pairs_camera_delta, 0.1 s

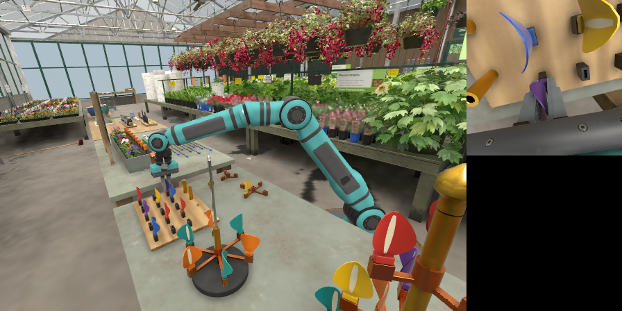R -301 148 960, 0 95 33, -84 18 -51, 9. Base. Camera 509, -5 -94 -35

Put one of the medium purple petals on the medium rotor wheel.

position x=+0 y=-4 z=-2 grip=-9
